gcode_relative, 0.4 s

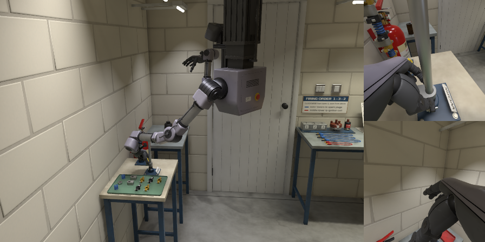R 579 -122 691, 45 50 -74, 89 -24 38, 96, tips 15 -12 123, 26 105 124, 5 106 125, -16 106 122, -40 102 103. L 497 342 75, -34 -31 -89, -76 64 7, 14, tips 15 -26 124, 22 -66 125, 5 -45 63, -12 -43 56, -28 -40 51. Base. Camera -1016 1383 912, 71 -64 -28, -67 -74 -2

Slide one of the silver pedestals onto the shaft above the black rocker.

T2 G91 G1 X-0.3 Y-0.2 Z-8.0 A0.0 B0.0 C0.0 S0.0
